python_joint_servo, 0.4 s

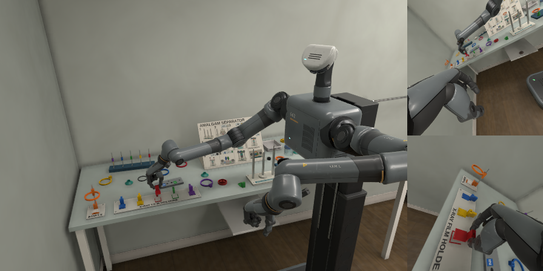R joints 37 30 -22 64 19 -66 40, 712 -343 931, -8 2 -100, 93 -37 -8, 5, tips 17 31 123, 25 60 124, 6 45 63, -14 43 57. L joints 25 102 -27 120 128 -55 -49, 466 300 1107, -1 0 -100, -34 94 1, 16, tips 17 -23 124, 25 -68 124, 6 -43 75, -13 -40 67. Torso joints 767. Base. Camera 828 967 1754, -25 -88 -40, -95 30 -4
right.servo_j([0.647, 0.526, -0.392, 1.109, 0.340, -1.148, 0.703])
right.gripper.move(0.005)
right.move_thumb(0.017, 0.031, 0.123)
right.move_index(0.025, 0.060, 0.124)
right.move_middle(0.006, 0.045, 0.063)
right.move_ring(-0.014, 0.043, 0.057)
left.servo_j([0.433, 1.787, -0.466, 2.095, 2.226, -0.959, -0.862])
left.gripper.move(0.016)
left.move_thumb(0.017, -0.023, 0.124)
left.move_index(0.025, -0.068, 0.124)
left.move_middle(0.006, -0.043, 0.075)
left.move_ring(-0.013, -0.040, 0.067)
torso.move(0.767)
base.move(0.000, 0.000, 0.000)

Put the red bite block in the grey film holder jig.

right.servo_j([0.646, 0.523, -0.394, 1.104, 0.337, -1.142, 0.705])
right.gripper.move(0.000)
right.move_thumb(0.019, 0.041, 0.121)
right.move_index(0.024, 0.052, 0.121)
right.move_ring(-0.013, 0.043, 0.057)
left.move_index(0.026, -0.068, 0.124)
left.move_middle(0.006, -0.043, 0.074)
left.move_ring(-0.013, -0.040, 0.066)
